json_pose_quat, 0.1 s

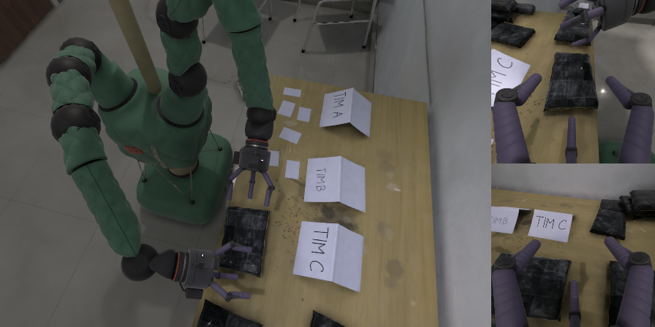R 519 492 113, -17 91 -37, 78 36 52, 102. L 337 451 103, 88 7 -47, 31 -84 44, 102. Camera 587 511 825, -45 -12 -89, -25 97 0
{"right": {"position": [0.519, 0.492, 0.113], "rotation": [0.310, -0.318, -0.763, -0.470], "gripper": 0.102}, "left": {"position": [0.337, 0.451, 0.103], "rotation": [0.113, 0.818, 0.257, 0.502], "gripper": 0.102}}

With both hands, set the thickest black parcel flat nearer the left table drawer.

{"right": {"position": [0.517, 0.494, 0.078], "rotation": [0.292, -0.331, -0.776, -0.452]}, "left": {"position": [0.339, 0.452, 0.068], "rotation": [0.119, 0.799, 0.250, 0.534]}}
